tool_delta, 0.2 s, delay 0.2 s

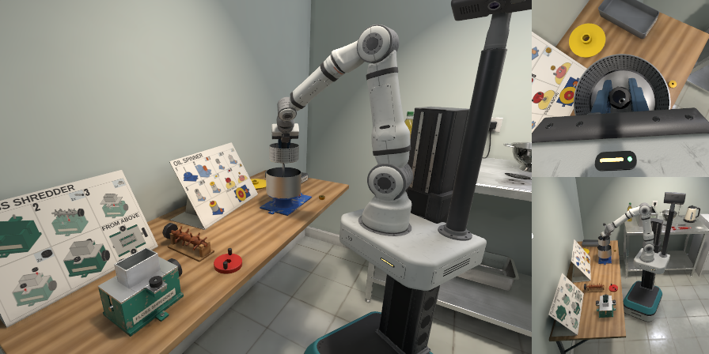R 76 258 1238, -1 77 64, 100 0 2, 24. Base. Camera 542, 0 31 95, 100 2 0

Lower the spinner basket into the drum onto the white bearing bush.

R491498513500500500494 B500500500
